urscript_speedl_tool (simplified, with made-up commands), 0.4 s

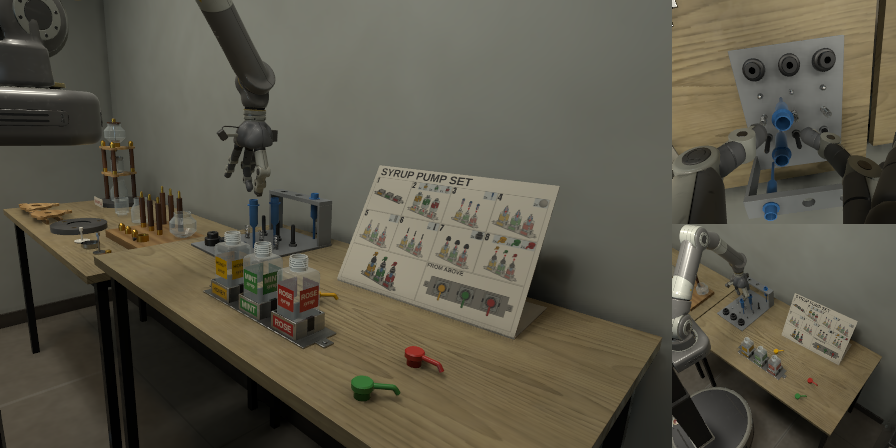R -220 193 1231, -3 100 3, -53 -4 84, 39, tips 0 -32 176, 30 125 157, 0 30 178, -30 123 158. Base. Camera 381, 1 23 97, 100 -3 0

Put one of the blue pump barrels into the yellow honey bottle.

speedl(in_tool([0.002, 0.001, 0.031, 0.00, 0.00, 0.00]), a=5)
rq_move(189)
set_thumb([0.000, 0.000, 0.000])
set_index([0.000, 0.000, 0.000])
set_middle([0.000, 0.000, 0.000])
set_ring([0.000, 0.000, 0.000])
set_base([0.000, 0.000, 0.000])
